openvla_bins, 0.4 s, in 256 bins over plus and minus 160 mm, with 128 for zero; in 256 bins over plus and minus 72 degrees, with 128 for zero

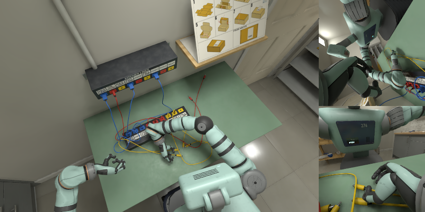R 87 291 944, 75 42 51, -18 87 -46, 12, tips 14 22 90, 14 57 91, 5 36 63. L -178 229 713, 37 -47 80, -91 -35 21, 15, tips 14 -20 91, 14 -59 92, 5 -37 63. Base. Camera 1806, -3 -47 -88

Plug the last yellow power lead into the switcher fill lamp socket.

151 138 138 129 127 126 39 128 128 128 128 128 128 128 128 128 128 128 128 128 128 128 50 128 128 128 128 128 128 128 128 128 128 128 128
